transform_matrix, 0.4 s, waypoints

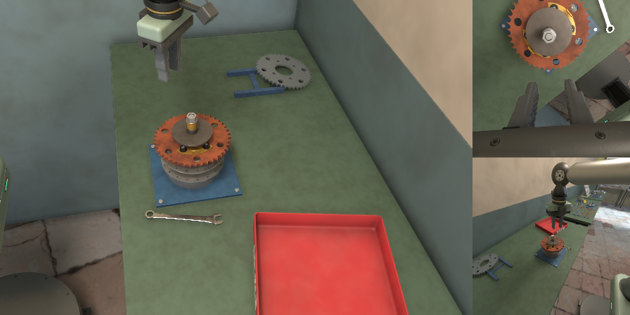R 541 48 264, 0 0 -100, -61 -79 0, 30. Camera 487 -669 777, 18 66 -73, 97 -22 4
matrix: 0.789 -0.614 -0.003 0.541 -0.614 -0.789 0.003 0.048 -0.004 0.000 -1.000 0.264; gripper: 0.030

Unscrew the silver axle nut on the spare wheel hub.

matrix: 0.459 -0.888 -0.001 0.553 -0.888 -0.459 0.005 0.039 -0.005 -0.001 -1.000 0.243
